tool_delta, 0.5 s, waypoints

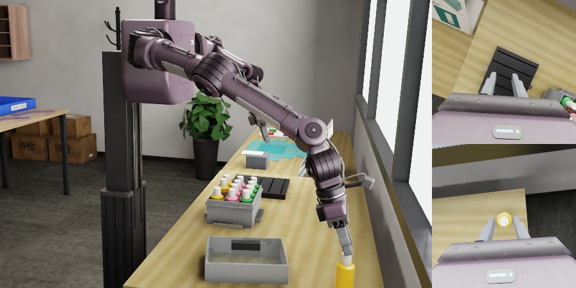R 324 485 1040, 33 94 -9, -26 0 -97, 42. L 219 416 1911, 34 94 2, 9 -1 -100, 35. Base. Camera 624, 0 23 97, 100 -2 0

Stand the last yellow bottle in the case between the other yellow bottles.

R491498526500500500478 L500500500 B500500500
